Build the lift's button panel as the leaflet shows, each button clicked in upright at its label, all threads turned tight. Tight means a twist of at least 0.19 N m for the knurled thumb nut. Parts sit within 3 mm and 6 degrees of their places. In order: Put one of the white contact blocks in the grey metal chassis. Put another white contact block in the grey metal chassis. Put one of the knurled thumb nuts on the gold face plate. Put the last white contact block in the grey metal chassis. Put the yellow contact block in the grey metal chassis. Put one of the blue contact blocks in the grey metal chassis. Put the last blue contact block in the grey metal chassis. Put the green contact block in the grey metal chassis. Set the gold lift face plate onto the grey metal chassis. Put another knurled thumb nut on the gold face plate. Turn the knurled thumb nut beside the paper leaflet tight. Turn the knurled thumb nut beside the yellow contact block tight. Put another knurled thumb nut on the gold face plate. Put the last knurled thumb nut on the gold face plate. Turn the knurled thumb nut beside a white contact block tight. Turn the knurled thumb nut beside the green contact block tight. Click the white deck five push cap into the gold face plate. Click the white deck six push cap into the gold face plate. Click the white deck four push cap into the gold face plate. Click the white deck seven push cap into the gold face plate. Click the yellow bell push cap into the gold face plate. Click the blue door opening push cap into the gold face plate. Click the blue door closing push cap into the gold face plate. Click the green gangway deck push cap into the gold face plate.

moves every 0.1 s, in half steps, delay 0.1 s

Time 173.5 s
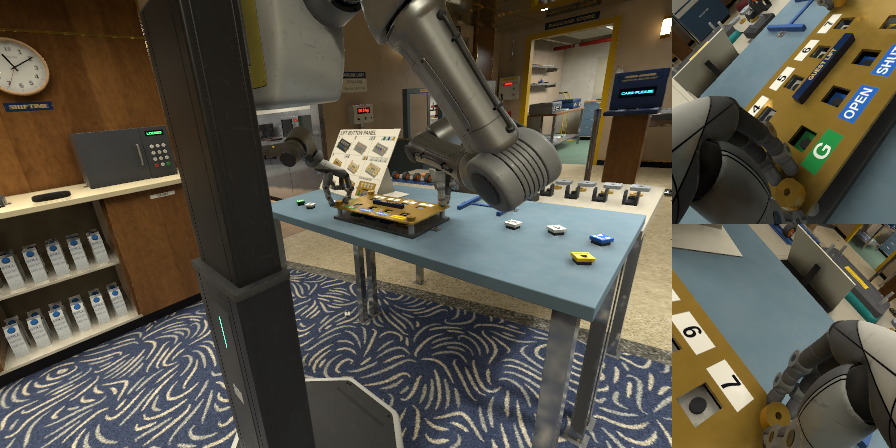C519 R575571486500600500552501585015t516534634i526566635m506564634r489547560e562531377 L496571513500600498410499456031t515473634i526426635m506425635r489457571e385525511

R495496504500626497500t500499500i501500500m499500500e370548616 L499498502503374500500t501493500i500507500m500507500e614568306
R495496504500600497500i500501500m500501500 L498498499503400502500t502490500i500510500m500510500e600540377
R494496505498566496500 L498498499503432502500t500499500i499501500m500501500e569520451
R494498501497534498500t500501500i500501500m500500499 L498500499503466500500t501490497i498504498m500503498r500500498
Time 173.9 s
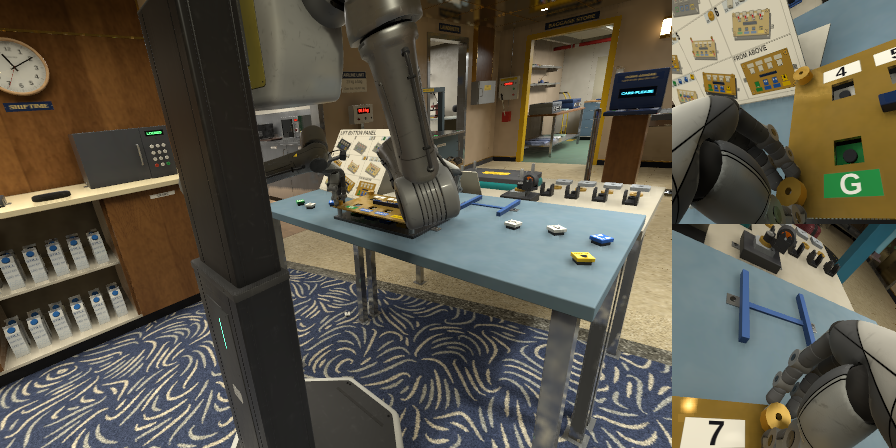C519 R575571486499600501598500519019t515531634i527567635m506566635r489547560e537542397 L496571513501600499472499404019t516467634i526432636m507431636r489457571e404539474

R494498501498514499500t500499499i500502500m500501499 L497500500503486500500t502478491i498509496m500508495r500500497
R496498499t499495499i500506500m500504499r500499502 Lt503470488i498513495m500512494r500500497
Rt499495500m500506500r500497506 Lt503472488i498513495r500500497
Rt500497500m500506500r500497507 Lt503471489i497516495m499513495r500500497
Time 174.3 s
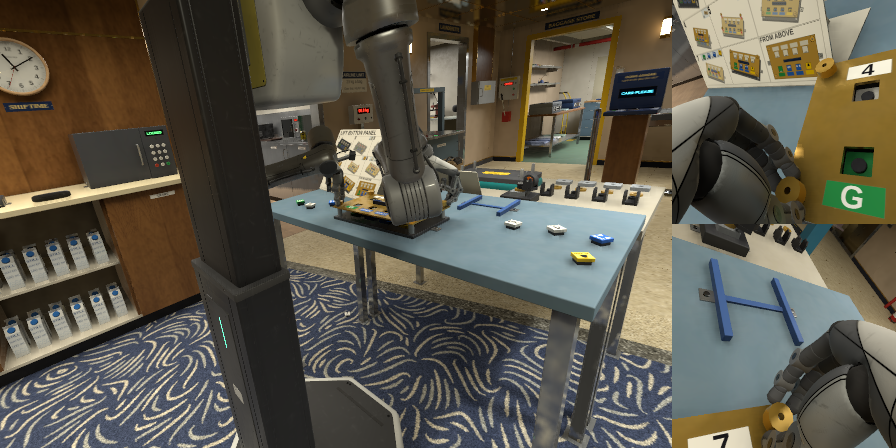C519 R574571486500600500600500504024t515529634i526570635m506570635r489547561e533542402 L496572513500600500487500401016t516465633i526432635m507433634r489457568e408540472

Rm500503501r500498507 Lt502472489r500500497
R500498500t500501500i499501500 Lt502472488m499512495r500500497
R502500501r500500503 Lt503471488r500499497
Lt503471488r500499497
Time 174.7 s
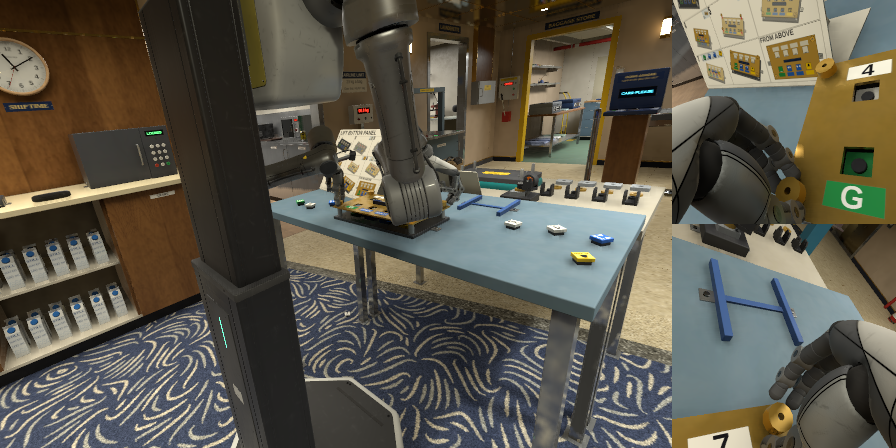C519 R575571487500600500600500504031t515527634i526574635m506575635r489543569e533542402 L496572513500600500487500401015t516465634i526433635m506434634r489457565e408540472

Lt502471488
Rr500500501 Lt502471488r500499498
Lt502471488
R497498498500490500500 L499498502500510500500t502471488r500498499
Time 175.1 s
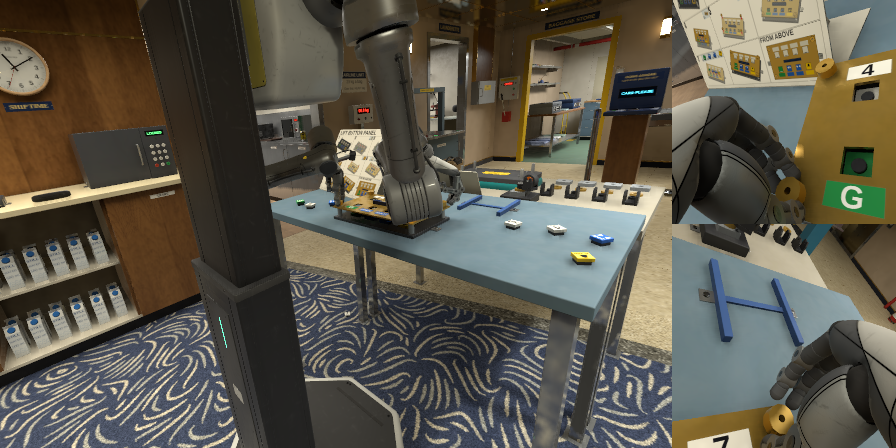C519 R575572487500600500600500504031t515527634i525574635m506575635r489543571e533542402 L496572513500600500487500401015t516465634i526433635m506434634r489455561e408540472

R497498498500464500500 L499498504500534500500t502471488e462492549
R497500498500434500500 L499498504500566500500t502471488
R500500497500404500500e590478405 L499498504501596498500t502470488m500510496e406456639
R500498497502384501500 L500498503500616497500t502470488
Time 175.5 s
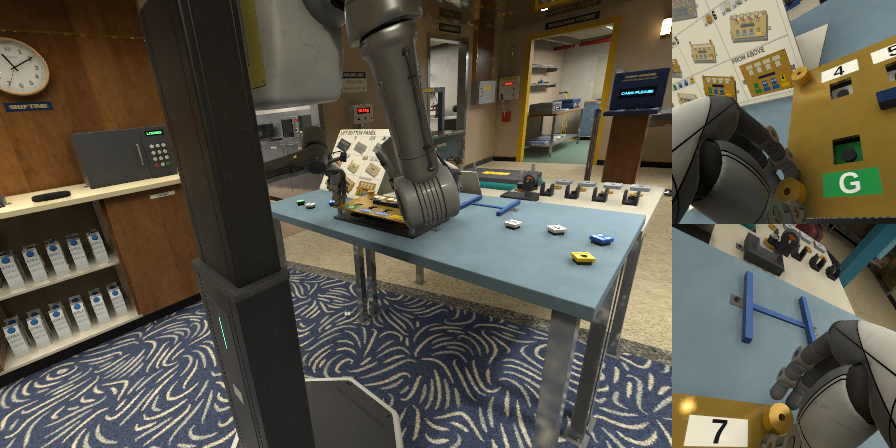C519 R574572487501600499594500535031t515527634i525574635m506575635r489543571e538542395 L496572513500600500457500410015t516465634i526434635m506435634r489453560e401538480

R500498497500374503500e647432401 L500498503498626499500t502470488
R500498500500372503500 L502498501498628499500t502470488
R501498498500374503500 L502498501498628499500t501470488e490364721
R502496497502376504500 L501498498498626499500t501470488
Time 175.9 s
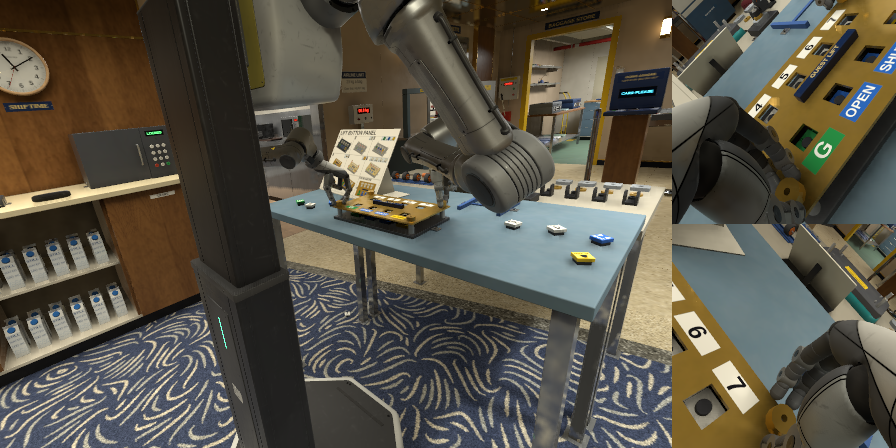C519 R574572487502600498532501595031t515527634i525574635m506575635r489543571e565530377 L496572513500600501403500476015t516465634i526434635m505435634r489453560e386522518

R505496496501384506500 L500498500497618500500t501470488i498514495
R505496496501388506500 L498496499497604500500t501470488
R505496496499390504500e607364584 L499496502496564499500t501470487m501509496e562418589
R506496495499388504500 L498496499496526499500t501470488
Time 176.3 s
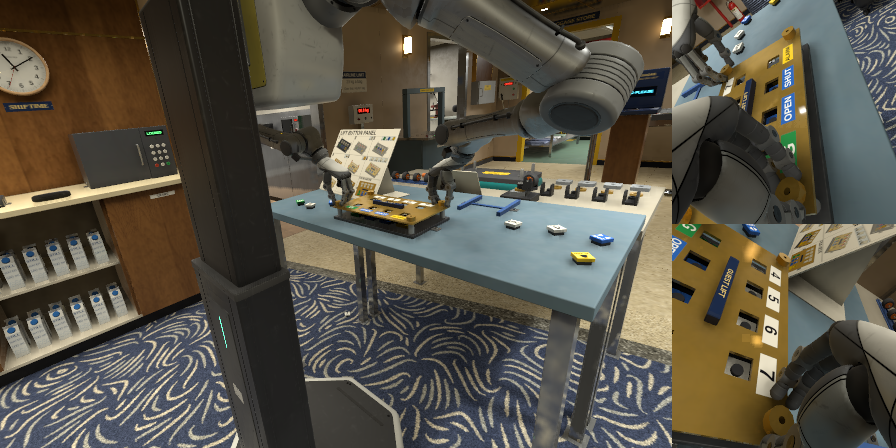C519 R574572487502600499452502588031t515527634i525574635m506575635r489543571e595502380 L496572513500600502414499551015t516465634i527434635m506435634r489453560e397495556

R501496496498384503500 Lt501470488
R497496498498378503500 Lt501471488
R496494502498374503500 Lt500474489i497513495m500509496
R496494502498374503500i501499500m501499500 Lt500474490
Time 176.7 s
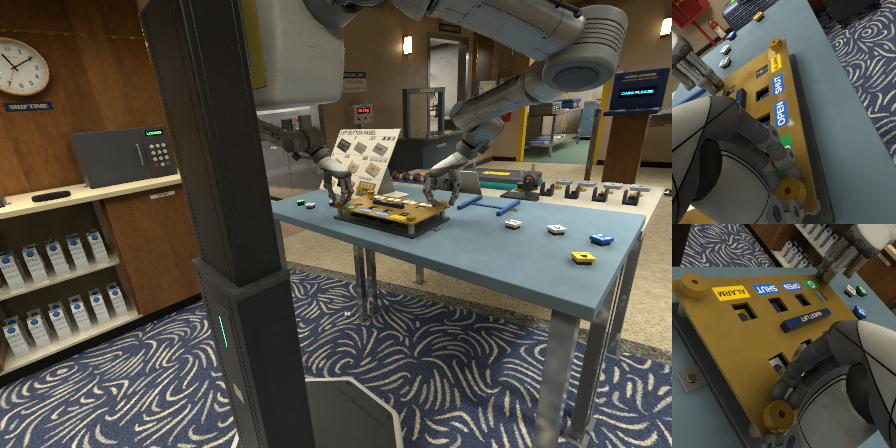C519 R575572486501600500401501513031t515527634i525574635m506575635r489543571e605486407 L496572513500600500417500555015t516465634i527433635m507434634r489453560e400490560

R497496500499372502500t501504500i500496500m501495500 Lt499480493i497510496m500506498
R497496498497374500500t501507500i500493500m500492500 Lt499480493
R498496499496400499500t502509500i500490500m500490500e471488592 Lt499480493
R498496499497434498500t501508501i500495500m500495500 L500498497t499480493
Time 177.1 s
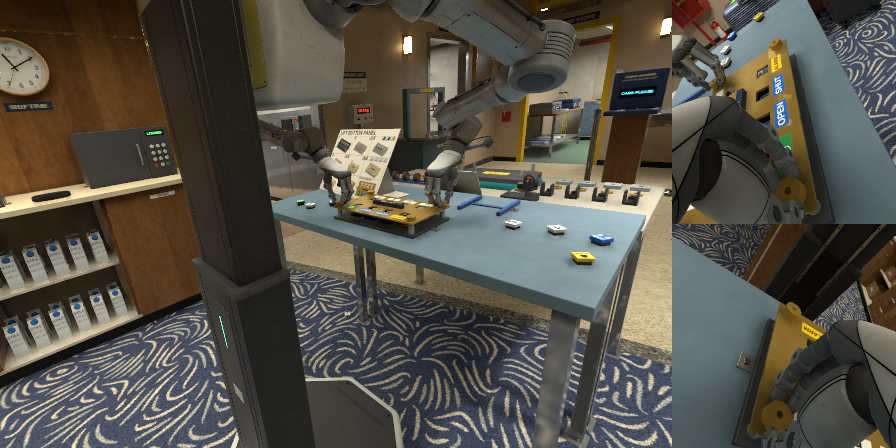C519 R575571487500600500424500436019t516532634i526569636m507567636r489543571e600485428 L496572513500600500417500555016t516465634i526433635m507434635r489453560e400490560

R501498498498468499500t500501499m500498499 Lt499480493
Rt501513495i498492497m499492496r500500498 Lt499480493
Rt502524490i497486495m499487494r500500497 Lt499480493
Rt503529488i497484494m499485493r500500497 Lt499480493
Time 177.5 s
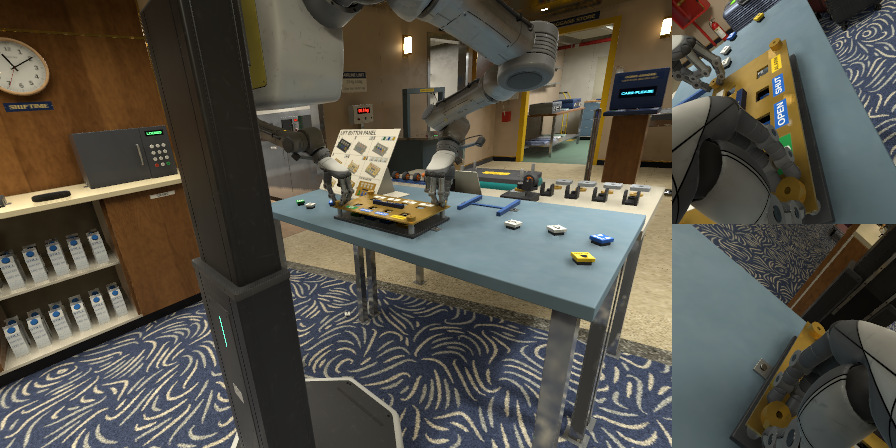C519 R575572487500600500433500426017t516534634i526568636m506566635r489543570e599484431 L496572513501600500417501555016t516465634i526433635m507434635r489453560e400490560

R498498499500498500500t502523491i498486495m500488494r500500497 Lt499480493
Rt502522492r500500497 Lt499480493
Rt502523492r500500497 Lt499480493
Rt502526490i497485494m499487494r500500497 L501496496t499480493
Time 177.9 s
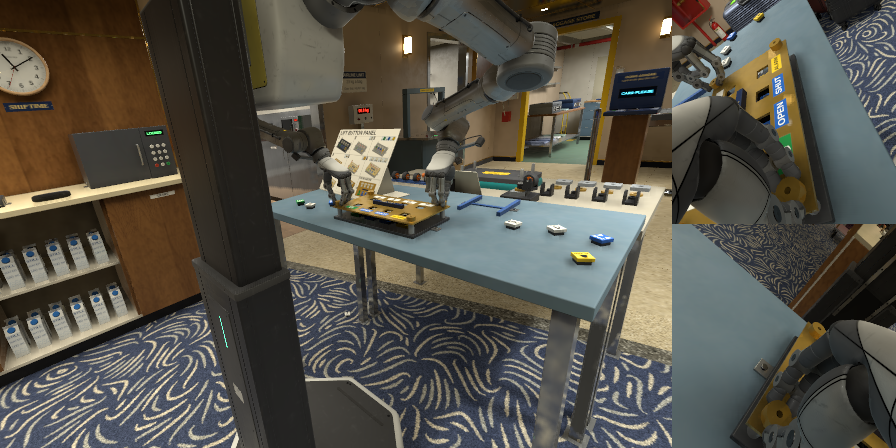C519 R575572487500600499434499425016t516535633i526567636m507566635r489544566e599484432 L496572513501600500417501555016t516465634i526433635m507434635r489453560e400490560

Rt502527489r500501497 Lt499480493
Rt502528489i497484494m500486494r500501497 Lt499480493
Rt502529488r500501497 Lt499477492i498513496m500508497
Rt502528489i496483494r500501498 Lt500474490i497514495m500510496
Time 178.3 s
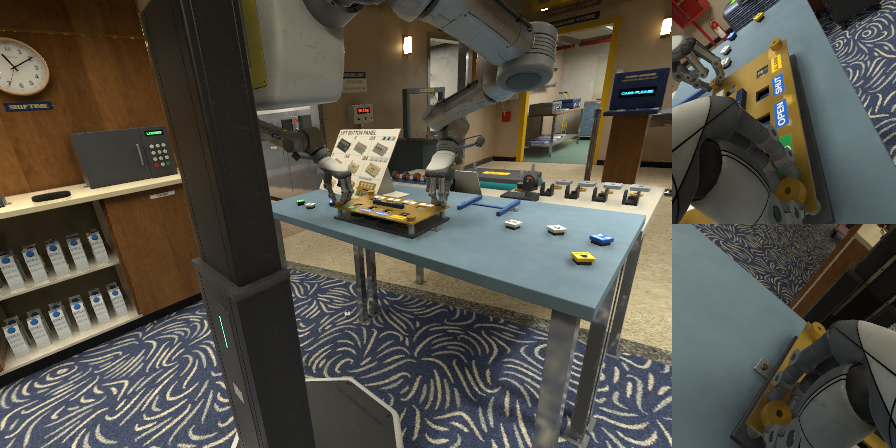C519 R575572487500600499434499425015t516535633i527567635m507565635r489545562e599484432 L496572513500600500417500555016t516465634i526433635m507434635r489453560e400490560

Rt502528488 Lt499478492i497512496m500507497e499508494
Rt502528488i496483494r499502499 Lt499475490i497513495m500508496e488522482
Rt502528488 Lt499478492i498511496m500507497e480536469
Rt501523492i497485495m499489495 Lt499475490i498513495m500508496e476542461
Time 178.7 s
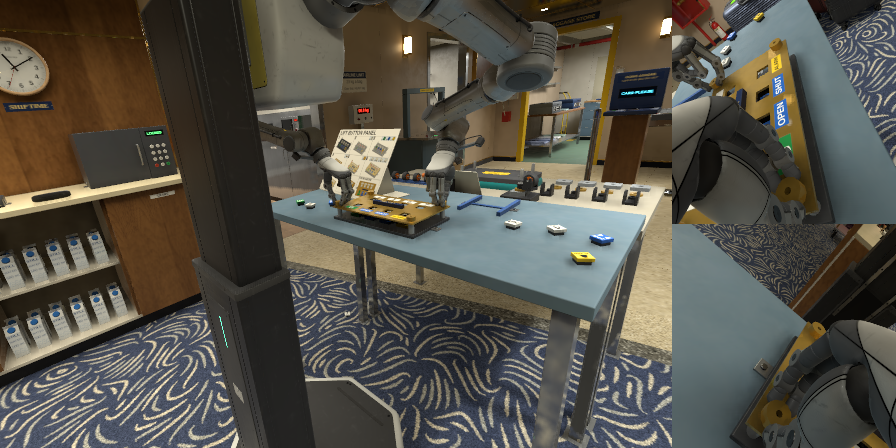C519 R575572487500600499434499425015t516535633i526568636m507565635r489546560e599484432 L496572513500600500417500555016t516465634i526433635m507434634r489453560e399492558

Rt501519494i497487496m499491496 Lt500472489i497514495m499510496e478546455
Rt501521492i497486495m499490495 Lt500471488i497515495e480544456
Rt502524491i497485495m499488495 Lt500471488
Rt502526490i497484494m500488494 Lt500471488
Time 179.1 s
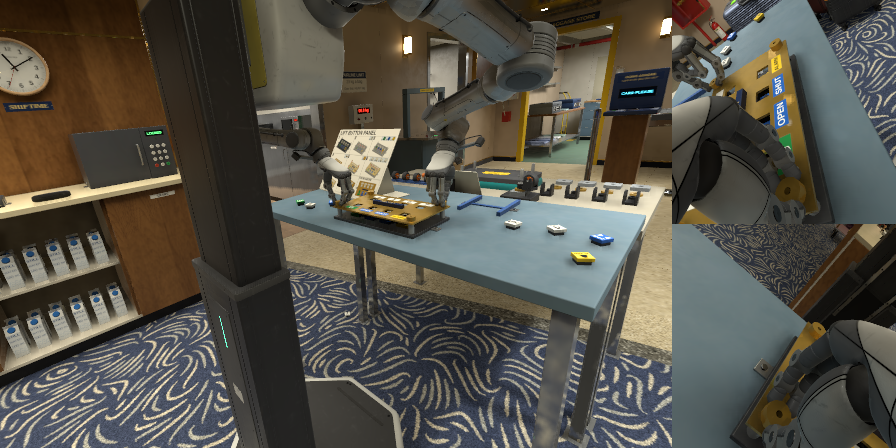C519 R575572487500600499434500425015t516535633i526568636m506565635r488547560e599484432 L496572513501600500417501555015t516465634i526433635m506434634r489453560e394501550

Rt502528489i497482494m500487494 Lt500471488
Rt502528489 Lt500471488
Rt502528489 Lt500471488
R500498497501510498500t502528488 L501498496500518500500t499471488
R499498494501536498500t502528488 L501498496502564501500t499471488e573448577
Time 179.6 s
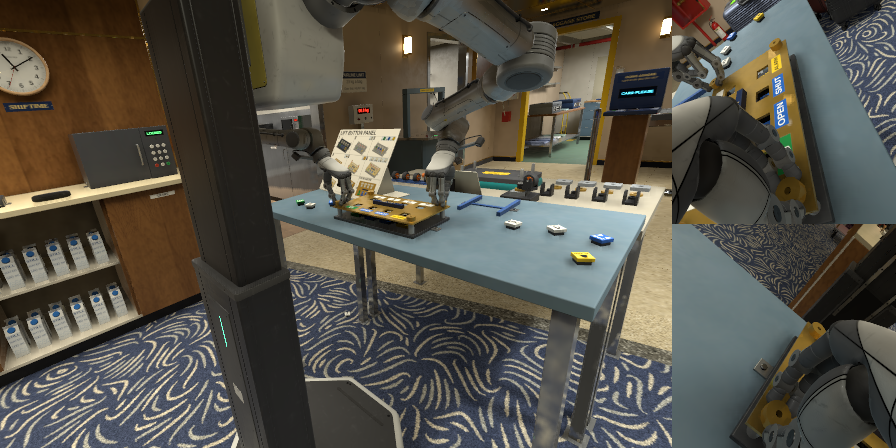C519 R575572487500600499434500425015t516535633i527567636m507565635r488547560e599484432 L496572513501600500417501556015t516465634i527434635m506434634r489453560e393502548

R499498494500566500500t502529488 L501498496502604501500t499471488
R499498494502596501500t502529488e525508424 L501496496502622501500t499471488e642432594
R499498494503616500500t502530488i496484494 L500496497499626502500t499471488
R498498496503624500500t502529488 L498496496499628502500t499471488
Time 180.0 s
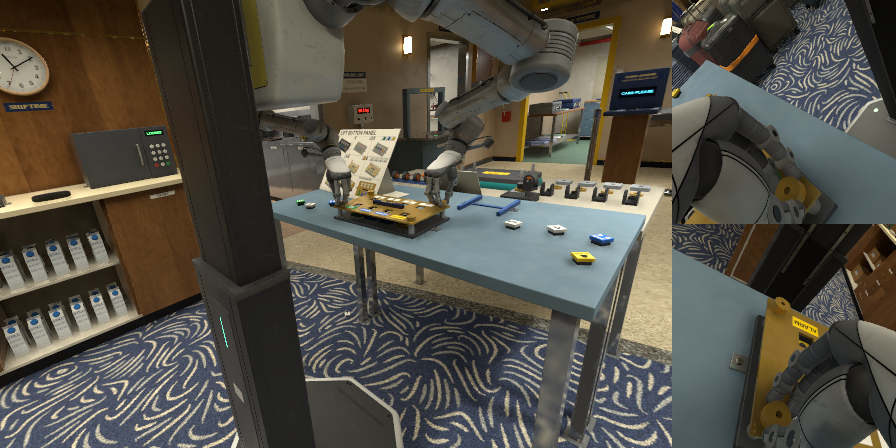C519 R575572487501600499402501479015t516534634i526567636m507564635r488547560e603486417 L496572513501600501485499599015t516465634i527434635m506435634r489453560e419489567

R498498496502626501500t502530488e515510383 L498496496500626503500t499482494i498509497m501506498
R498498496503624500500t502530488 L498496496500624503500t500497499i500501499m500501499
R495500497503620500500t502530488e489532384 L497496498502612504500t500500499i500499500m500499500
R494498498503618500500t502530488e459572385 L496496499502582504500t500500499
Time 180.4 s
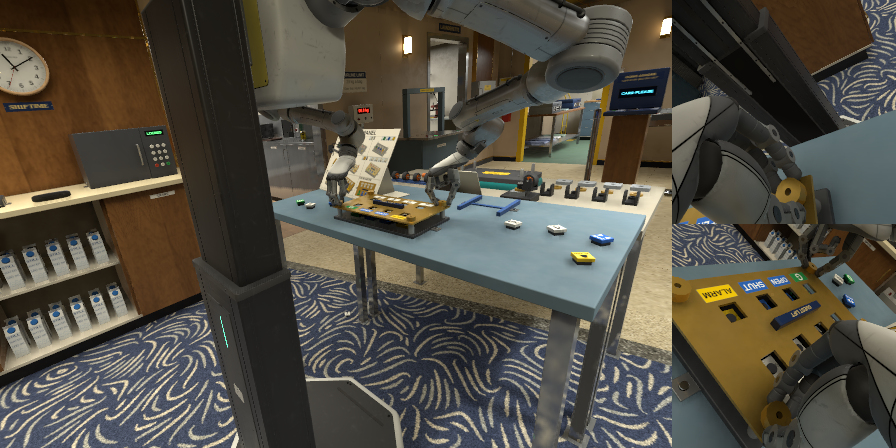C519 R575572487501600498415502553015t516534634i526567636m507564635r488547560e605487399 L496572513502600500557499582017t516467634i527433635m506434634r489453560e440487570

R493498500504616501500t502530488 L497496500500546503500t500499500i500499500m500499500
R493498500504618498500t502530488e395634410 L499498502502498501500t500499500i500499500m500499500
R492498501502622497500t502530488m499489495 L499500502502454501500t500502500i500496500m500496500
R493498503502626497500t502530488 L496500502500414500500t499505500i499494500m500493500r500502504
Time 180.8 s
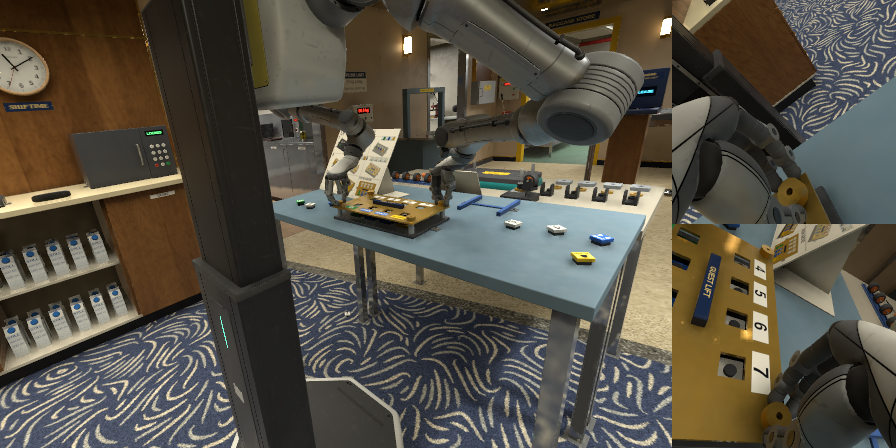C519 R575572486500600499481501598015t516534634i526567636m507564635r488547560e593505378 L496571513500600501572499569020t515468634i527431635m506432635r489453560e450487569

R495498504502628497500t502530488 L495500504498388499500i499494500m501495500r500503507
R495498504502628497500t502530488 L495500504500376497500i499497500r500503507
R497498505501628496500t501523492i498488496m500492497e341592581 L496500502500374497500r500501506
R498498503498628496500t500508498i500496499m500497499 L496500502500374497500i500501500r500500504
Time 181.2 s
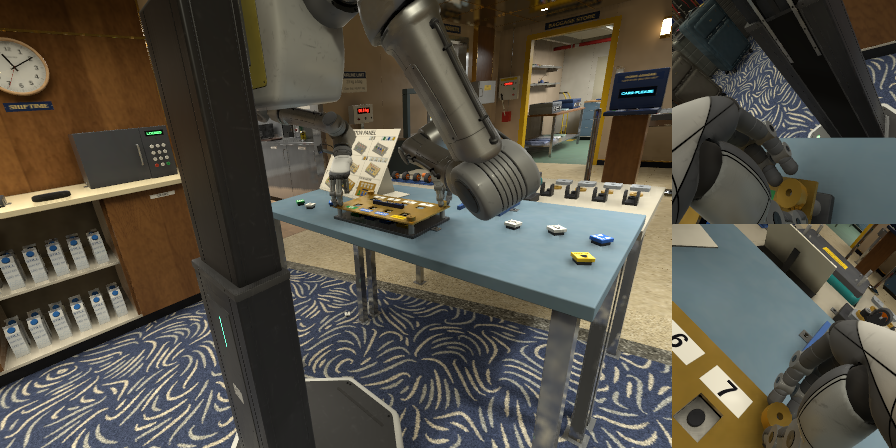C519 R575572486499600500565501576015t516534634i525566635m505564635r488547560e560532378 L496571513500600501504499600031t515473634i526425635m507426635r489457568e430488569

R498498503498622496500t500500499i500501500m500501500e376542618 L497500500500374497500e355538438
R496498502500594497500t500500499 L500500497498374496500
R497496500498554496500t500501500i500502500m500501500 L499498494501374496500e361602361
R497498498497502498500t500501500i500502500m500500499 L499498492502374497500
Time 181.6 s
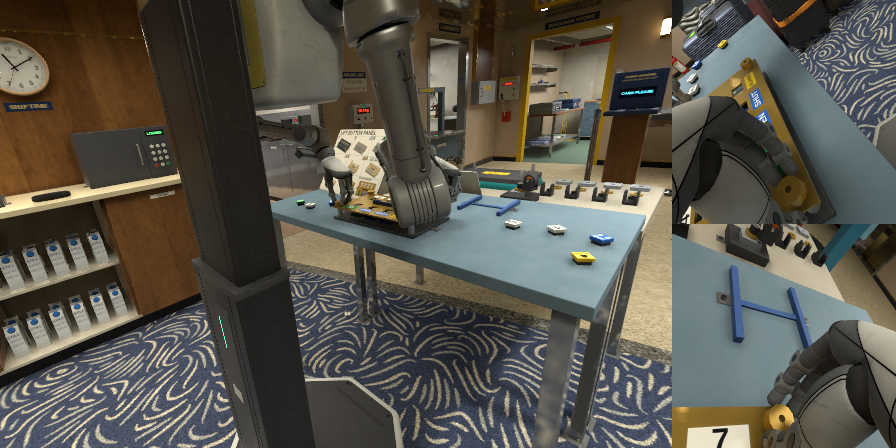C519 R575572487500600501599500512020t515531634i525567636m505567635r488547560e536542397 L496572514499600499425500566031t515473634i526426635m507426635r489457571e402495558

R498498496498454499500t500499500i500503500m500501499 L500498493502374497500
R499500494500412500500t499495500i500506500m501506499r500499503e582480416 L501498496502372497500e454638244
R501498496500388500500t499495500m501507500r501497507 L500498497504370498500
R501498496500376500500t500498500m502506500r501497507e641438402 L497500498504370501500
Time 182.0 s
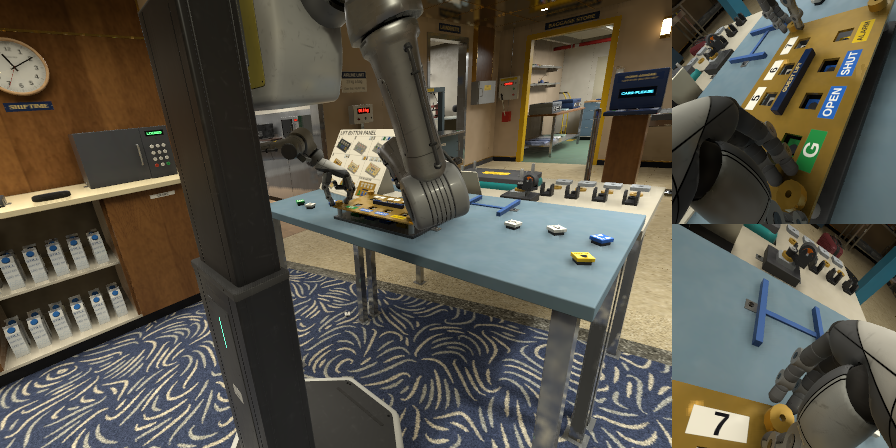C519 R574572487500600499588500548028t515528634i525572635m506572635r489546562e541541391 L496571513501600498401501484031t515473634i526426635m507426635r489457571e384521518

R501498498502374501500m501502500r500498506 L498500499503372502500t500499500i500501500e590572247
R501500498500372503500m500499500r500500504 L498500499502372504500t501496500i500504500m500504500e608546311
R501498498500374503500r500500503 L498500499502378504500t501493500i500507500m500508500e603534407
R501496498500374503500 L498498499503406502500t502490500i500510500m500510500e576524476
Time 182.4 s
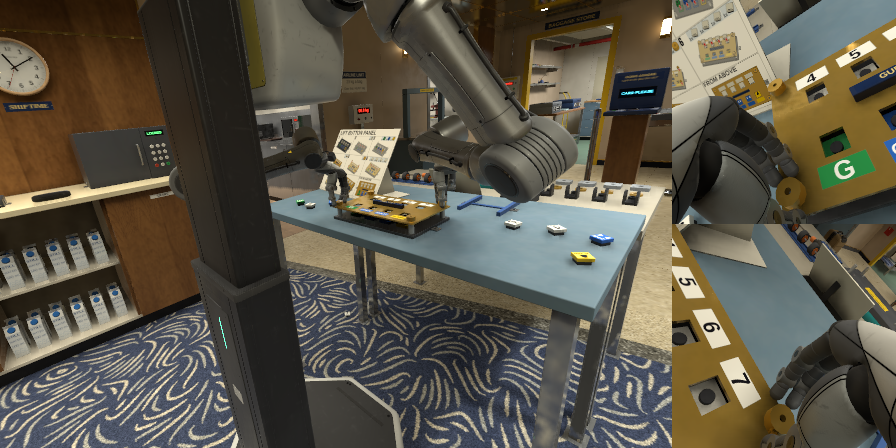C519 R574572486502600499517501598031t515527634i526574636m507575635r489544570e571525375 L496571513501600498451499413026t515471634i526429635m507429635r489457571e398537469

R500496500499374504500e646342557 L499498502504444501500t500499500i499500500m500499500e544518514
R502496501498380503500 L496498502502496501500t500490496i499502498m500504497r500500498e495504548
R503496500498384503500e576390606 L496500502502540501500t502478491i498507496m499509494r500500497e459494561
R501496498499382502500 L497498505502578501500t503472488i498512495m499513494r500500497
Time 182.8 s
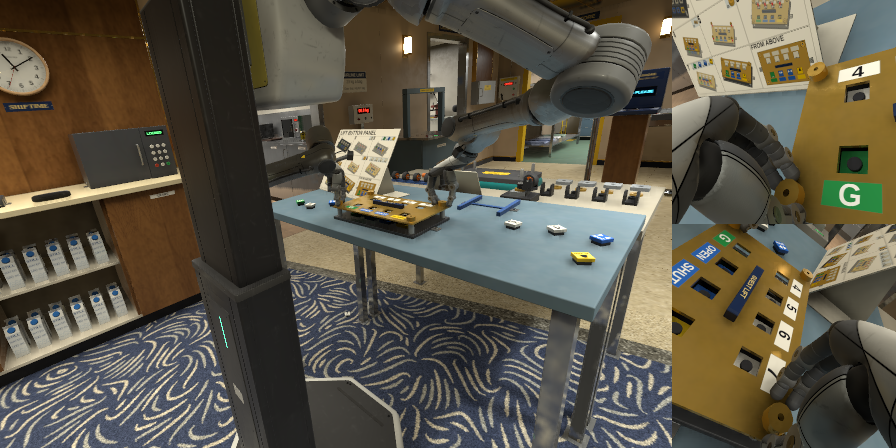C519 R575572486502600500436501577031t515527634i525574635m506574635r489543571e600496385 L496571513500600500476500403018t516467633i525433634m507431634r489456570e406540470

R496496499498378503500 L498496503500606500500t502473489m499511495r500500497e403454647
R495494504498374503500 L498496503500624500500t502472489i498512496m500512495r500500497
R497496508496372502500i500499500 L498496503498628499500t502473490i499512497r500500497e427404723
R497498505497370500500t501503500i500495500m500496500 L499496502498628499500t502472489i499511497r500499497
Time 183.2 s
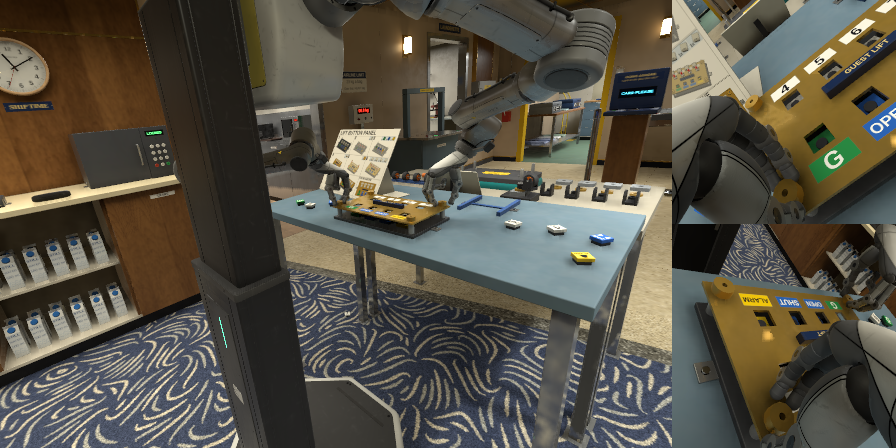C519 R575572486501600501400501502030t515527634i526574635m506574635r489543571e605486407 L496572513499600501416500445016t516466633i525434634m506432634r489456566e390531496

R499496502497374500500t501507500i500492500m500493500 L500496500498626499500t502472489r500499497
R500496500496400499500t501509501i500493500m500490501 L500496500498626499500t502472489m499512496r500499497
R501498498497436498500t501508501i500497500m500496501 L500496500498622499500t502471489
R501498496498482499500t500497500i500500499e494494523 L500496503498618499500t502471488r500499498e609364664
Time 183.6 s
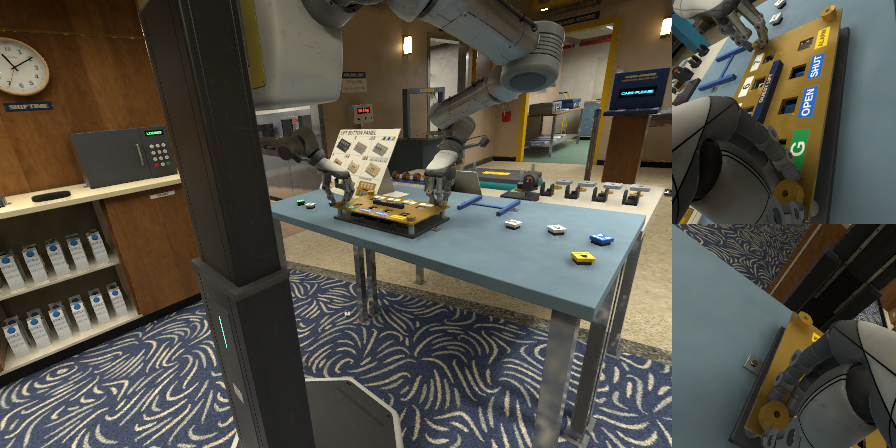C519 R574571487500600500427500432018t516533635i526569636m506566636r489543571e600485428 L496572513500600501405499530016t516466633i525435634m506433634r489455562e389507541

R502498494498526499500t501508497i499492498m500496498 L502496501497612500500t502472489m500512495
R500500493498564499500t502520492i498486496m500490495r500500497 L503496500497612500500t502472489r499498499e653390606
R501500496501596498500t503531487i497483494m500486492 L502496501499618502500t502472489
R499498494501616498500t504532487i497483494r500500497 L503496500499626502500t502472489e666440550
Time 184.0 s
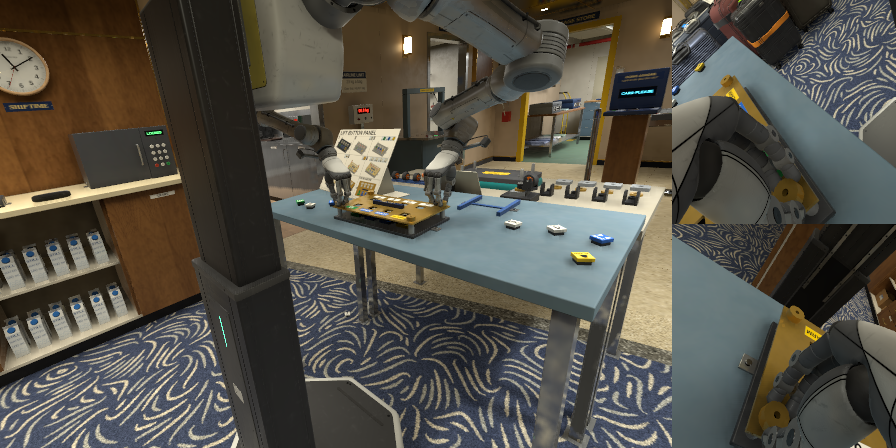C519 R574572487501600499413500451016t516533634i526567636m507564635r489544569e601485426 L495572513501600501455500589016t516465633i526434634m507432634r489453560e413483568

R499498494502626501500t503532487i497483494m499488494r500500497 L502496497500628503500t502473489
R499498494502626501500t503532487r500500497e516508381 L502494497500626503500t501485495i499507498m500508497
R497498493503624500500t504532486r500500497 L501496496500624503500t500499500i500501500m500501500
R495498494503620500500t503532487m500489495r500501497e488534383 L501496496500610503500t500501500i500499500m499500500
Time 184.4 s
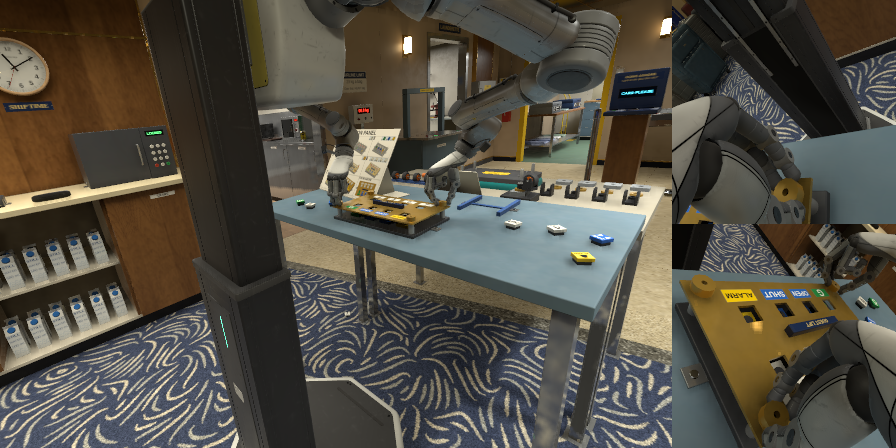C519 R575572487501600499406502535014t516534634i526567636m506563634r489544565e605487405 L496572514501600501540499592017t516465633i526434635m507431635r488453560e443475575

R493498495503618502500t503532487r500501497e456576383 L500496497500580503500m500499500
R491498496504616501500t503532487r500501497e425610392 L500496497502550501500t500500499i500499500
R490498497503620500500t503532486r500501498e391636412 L498498496500524500500m500499500
R488498499503624500500t503531487m500488494r500501499 L497498498500508500500t500503500i500497500m500496500
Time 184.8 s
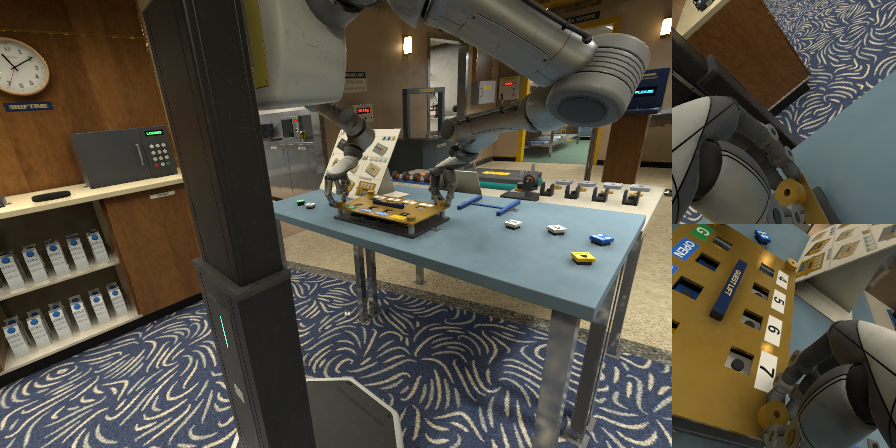C519 R576572487501600498463502593014t516535634i526567636m506563634r489545561e598499382 L496571513501600500580499561021t516468633i526431635m507430635r488453560e460475572

R489498502503628500500t503531487r500502499 Li500496500m500497500
R489498505502628497500t503531487 Lt500502500i500497500
R489496505502628497500t503531487m499489494 Lt500502500m500499500r500502504
R491496506501628498500t502522492i498488496m499492496e342592584 Li500499500r500501505
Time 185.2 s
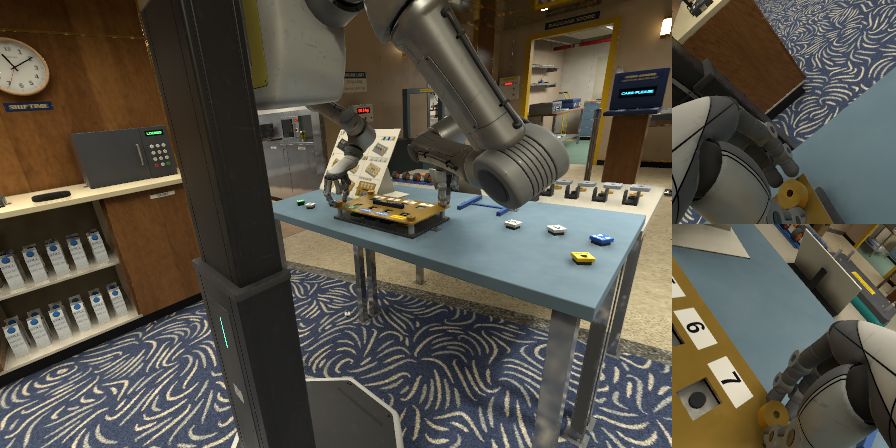C519 R576572486500600499557501582014t516534634i526566636m506562634r489547560e559533378 L496571513501600500580499560027t515471633i526428635m506427635r488454561e462475572

R493496507501628498500t501507498i499497499m500498499e357564607 Lr501501506
R494496508501620498500t500501500i500501500m501501500e380540616 Lt500501501r501501506
R493496507500590497500t500501500e417520596 Li500499501r500501505
R494498505500558497500t500501499i500502500m501501499 Lm500499500r500502504
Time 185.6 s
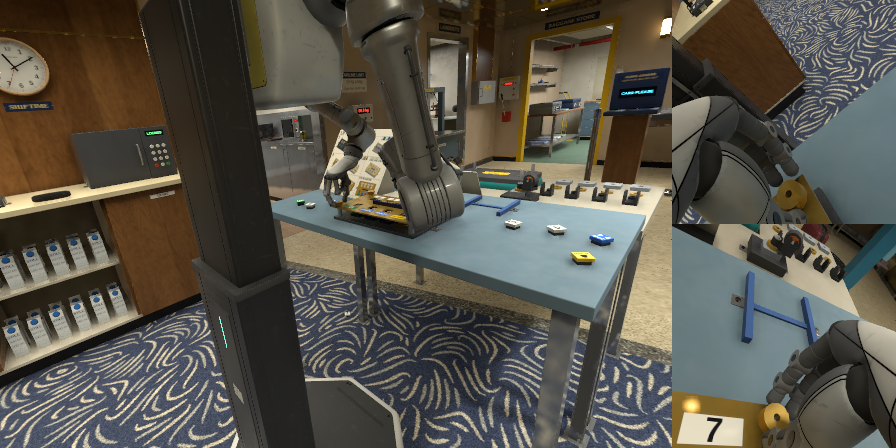C519 R575571486499600501598501522019t515531635i526567636m506565635r489547560e539542393 L496571513501600500580499560029t515472634i526427635m506427635r489455568e462475572

R497498500498528499500i500502500m500499499 Lr500501502
Rt500499499i500504500m500500499
Rt499495500i500506500m500506500r500498504
Rt499495500m500508500r500497507
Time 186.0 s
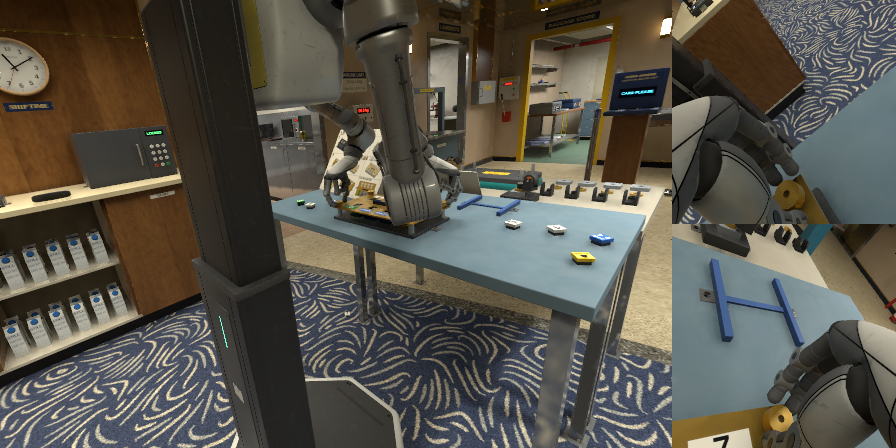C519 R575571487500600500600500504025t515529634i526572635m507569635r489546561e533543402 L496571514501600500580499560030t515473634i526426636m506426635r489457571e462475572

Rt500498500i499503500r500497507
Rm500502500r500499506
Rr500500504
R501500496m500499500
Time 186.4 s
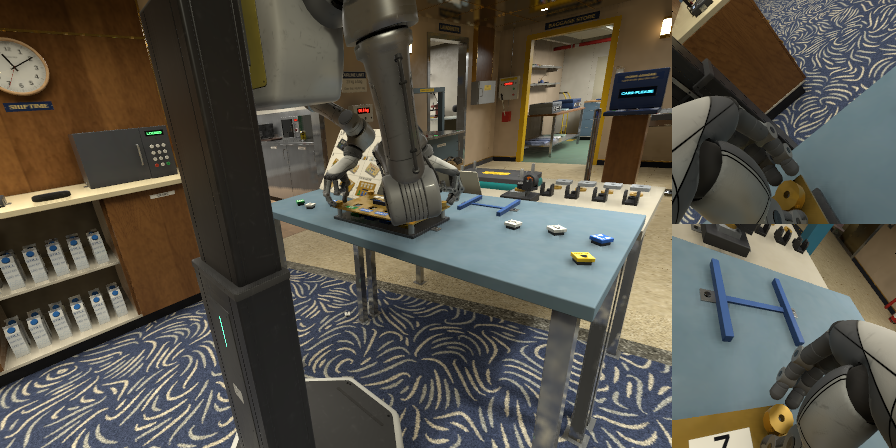C519 R575571487500600500600500504032t515527634i526574636m507575635r489543569e533543402 L496571514501600500580499560030t515473634i526426636m506426635r489457571e462475572

hold
Rr500500501
hold
hold
R498498499500484500500 L500498497500484500500
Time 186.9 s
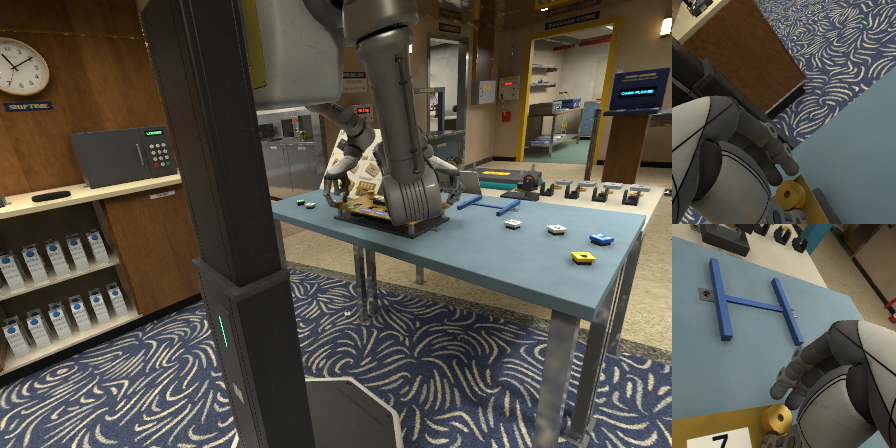C519 R575572487500600500600500504031t515527634i525575636m507574635r489544571e533543401 L496571513501600500580499560030t515473634i526426636m506426635r489457571e462475572

R497498498500456500500 L501498498500458500500
R498498496500424500500e570486422 L501498498500424500500
R499498494502396501500 L498498499500396500500e398496516
R501498496502380501500 L498500499498380499500
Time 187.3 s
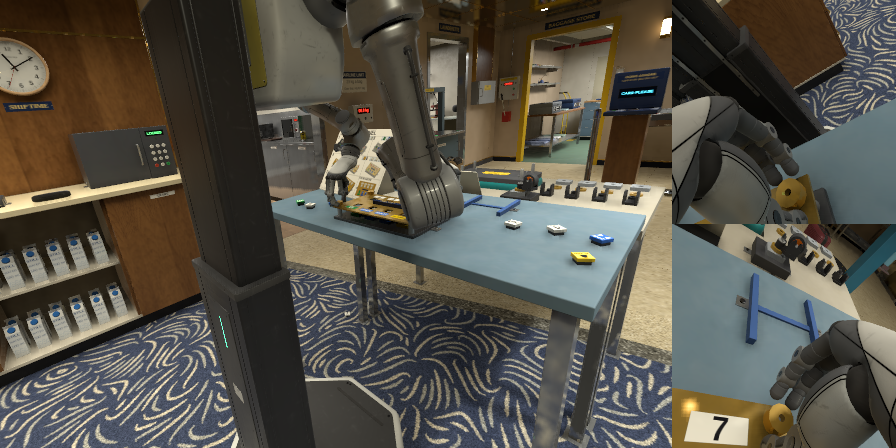C519 R575572487501600499591500541031t515527634i525575636m507574635r489544571e539542393 L496571513500600501553500585030t515473634i526426636m506426635r489456571e454475573

R501498496502374501500e648424409 L498500499500374497500
R500496497502374501500 L497500500500374497500
R500496497502378504500 L496498499500378497500
R500496497501382506500 L497498498498382496500e342572436
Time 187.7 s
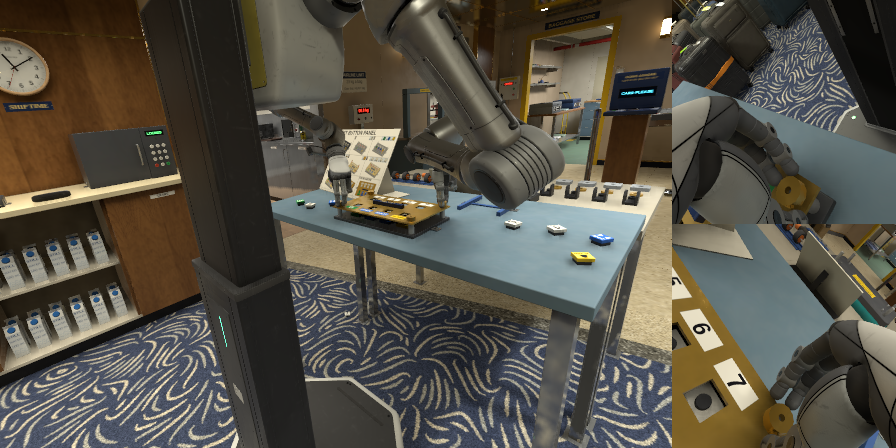C519 R574572486502600499527501596031t515527634i525575636m507574635r489544571e567528376 L496572514499600501468499595030t515473634i526426636m506426635r489456571e428476574

R502496497499386504500 L497498493498388496500
R504496498500388503500 L496498495501390496500
R507496497500390503500e598368590 L498498496502388497500
R507496497499388504500 L497500498502384497500
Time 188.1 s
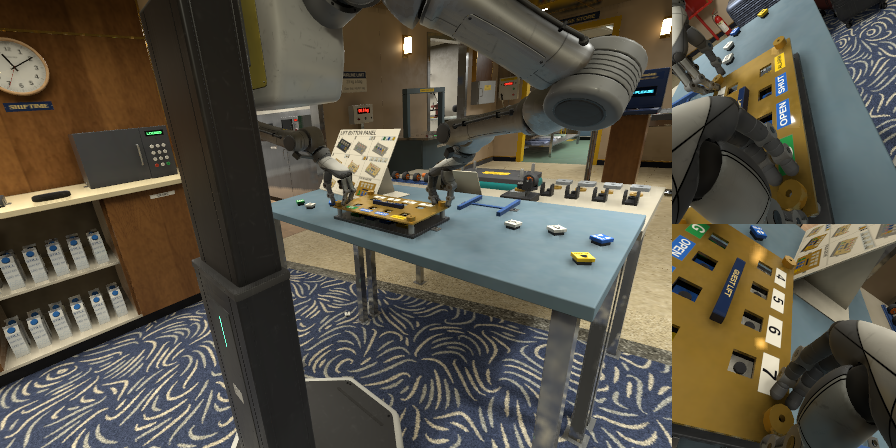C519 R575572486502600499449502586031t515527634i525575635m507574635r489544571e597501380 L496571513499600499410500544030t515473634i526426636m506426635r489456571e399493558

R501496498498382503500i500499500 L498500499504378498500
R497496500498376503500 L498500499504374498500
R497496500498374503500 L498500499503372500500
R499494502498374503500i500498500m500499500 L497500498504374501500t500498500i500504499m500501500
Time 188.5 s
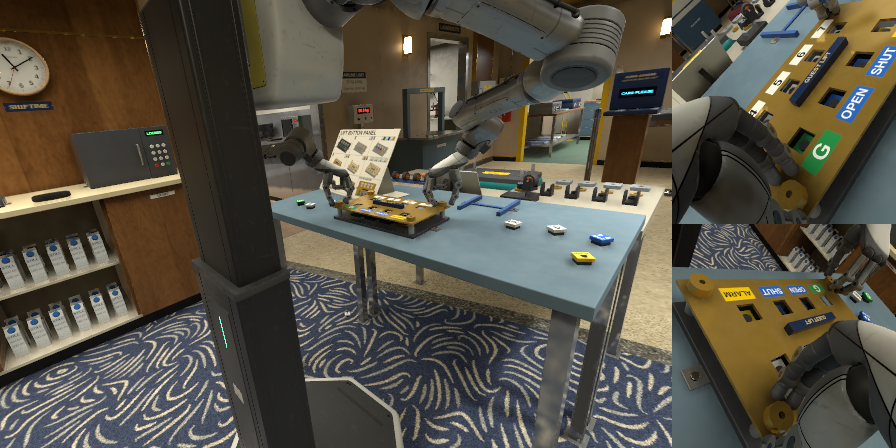C519 R575572486501600501400501509031t515527634i525574635m507574635r489544571e605486408 L496571513501600498413500451030t515473634i526426636m506426635r489456571e386527506

R498496503496372502500t501504500i500495500m500495500 L498498496503374502500t501495500i500507499m500505500e598582283
R496496502496378499500t501507500i500492500m500492500 L498498496503378502500t501492500m500508500e616558334
R496496502497406498500t502510501i500495500m500490500 L498498496503406502500t502491500i499504500m500510500e597536409
R499496502498446499500t501508501i500494500m500498500 L500498497503444502500t500501500i499499500m500504500
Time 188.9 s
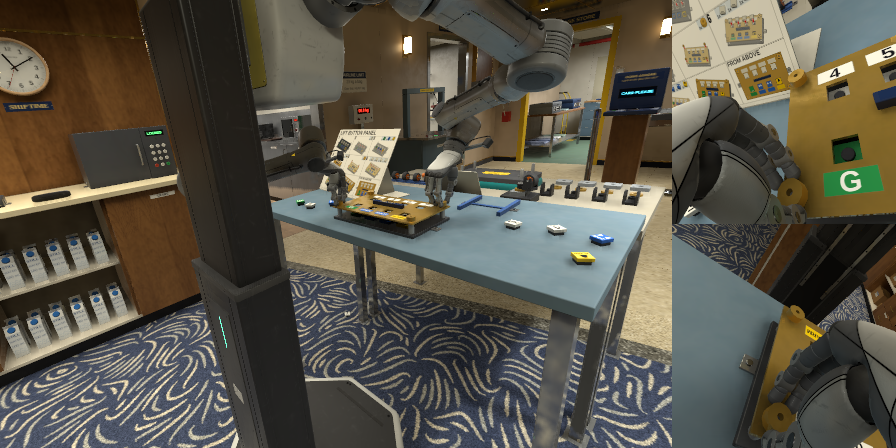C519 R575572486500600501421500439020t515532634i526568636m507569636r489544571e601485425 L496571513501600499469499405020t516468635i526431635m506432635r489456571e400538476

R498498499498498499500t500503499i500496499m500497499 L500500500502498501500t500495498i499503499m500501499
R497500498498544499500t501515494i498490496m499491495r500500497 L502500501502546501500t502481494i499508498m500506497r500500498
R495500497498586499500t502524490i497486495m499486493 L500498500502586501500t503470489i498513496m500511495r500500497
R496500499500612500500t503528488i498487495m499486493r500500497e525510407 L500498500500612500500t504468487i498514495m500512494r500500497
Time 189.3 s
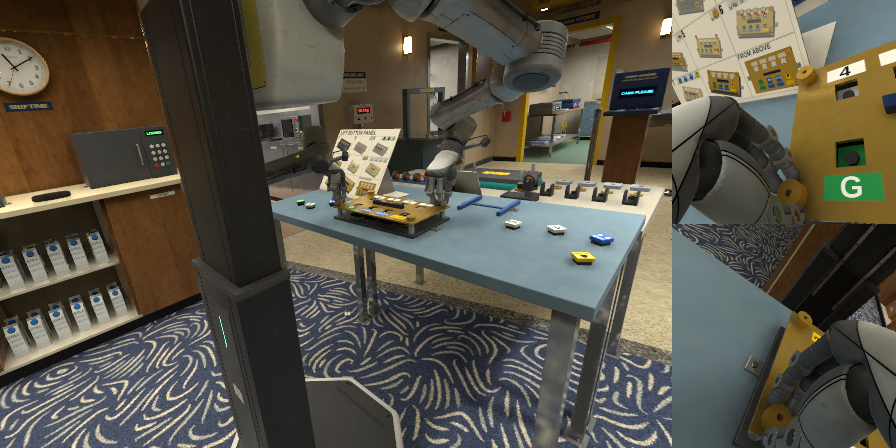C519 R575572486501600500417500444017t516533634i526565635m506567635r489544570e600485428 L496571513500600500461500408017t516467634i526433635m507435635r489456570e403539475

R497498500502624501500t503530488i498486495r500500497 L501498498501624498500t504467487i498515495r500500497
R498498499502626501500t503530488r500500497 L501496498500626497500t503468487r500500497
R498498499503624500500t503529488m500488495r500500497 L501496498498624499500t504468487r500500497e474382725
R498498499503622500500t503529488r500501497 L502496497498624499500t504468487i497514495r500499497
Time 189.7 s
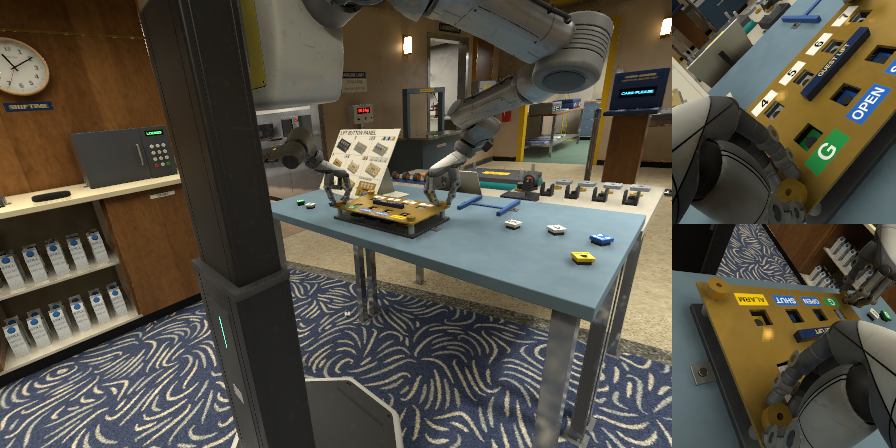C519 R575572486501600498404502527015t516534634i527565635m506565634r489544566e605487407 L496572513500600501405500469016t516466634i526433635m507435634r489456566e385525510

R496498499504618501500t503529488r500501497e470556383 L501496496498620499500t504468487r500499497
R496498499504616501500t502529488r500501497e438596387 L501496496497616500500t504468487r500499497
R496496499506614499500t503529488m500489495 L501496496499612502500t504468487e615368656
R496496499506612499500t503529488r500501498 L500496497497610500500t504468487r500499498
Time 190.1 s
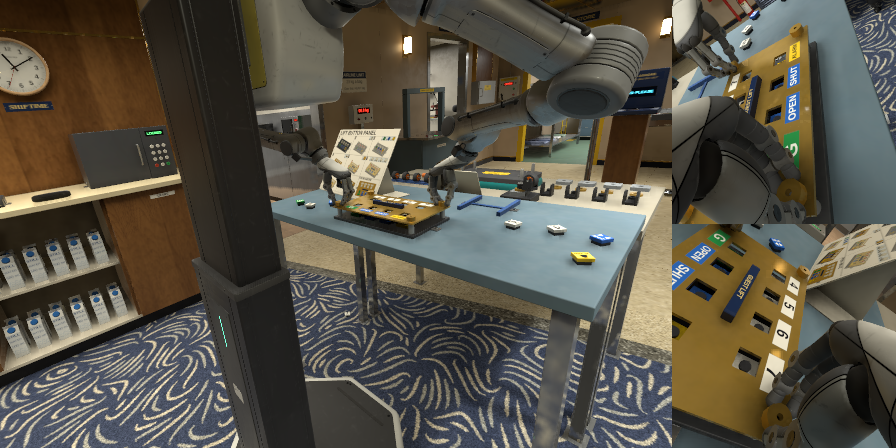C519 R575572486500600498455502589015t516534634i527564635m506565634r489545562e599497384 L496572513500600501413500550016t516466634i526433635m507435634r489455562e394498552

R497496500504614498500t503530488 L497496498497612500500t504468487e658384605
R496496502502618497500t502529488r500501499 L497496498499618502500t504468487r500498499
R499496502502624497500t502529488 L497496498499624502500t504469487e671438546
R499496502502628497500t502529488 L497496498499628502500t503469487
